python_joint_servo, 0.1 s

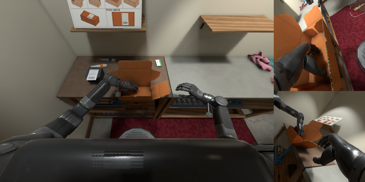R joints -6 32 14 83 121 -73 -94, 390 -300 854, 42 65 -63, 33 54 77, 50, tips 15 13 125, 21 78 126, 4 78 125, -12 77 122, -28 78 109. L joints 28 22 -41 90 56 -67 -38, 428 52 777, 1 -1 -100, -29 96 -1, 77, tips 15 0 125, 21 -88 126, 4 -96 125, -13 -97 122, -28 -97 106. Torso joints 335. Base. Head 0 58. Camera 62 -1 1411, 52 0 -86, 0 -100 0
right.servo_j([-0.096, 0.554, 0.244, 1.449, 2.119, -1.277, -1.649])
right.gripper.move(0.050)
right.move_thumb(0.015, 0.013, 0.125)
right.move_index(0.021, 0.078, 0.126)
right.move_middle(0.004, 0.078, 0.125)
right.move_ring(-0.012, 0.077, 0.122)
right.move_little(-0.028, 0.078, 0.109)
left.servo_j([0.485, 0.389, -0.713, 1.579, 0.982, -1.163, -0.671])
left.gripper.move(0.077)
left.move_thumb(0.015, 0.000, 0.125)
left.move_index(0.021, -0.088, 0.126)
left.move_middle(0.004, -0.096, 0.125)
left.move_ring(-0.013, -0.097, 0.122)
left.move_little(-0.028, -0.097, 0.106)
torso.move(0.335)
base.move(0.000, 0.000, 0.000)
head.move(0.000, 1.013)

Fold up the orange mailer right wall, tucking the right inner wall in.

right.servo_j([-0.071, 0.547, 0.228, 1.438, 2.124, -1.271, -1.649])
right.gripper.move(0.041)
right.move_thumb(0.015, 0.018, 0.125)
right.move_index(0.021, 0.073, 0.126)
right.move_middle(0.004, 0.073, 0.125)
right.move_ring(-0.012, 0.074, 0.122)
right.move_little(-0.028, 0.075, 0.109)
left.servo_j([0.468, 0.387, -0.722, 1.547, 0.978, -1.140, -0.697])
left.gripper.move(0.083)
left.move_thumb(0.015, 0.002, 0.125)
left.move_index(0.021, -0.095, 0.125)
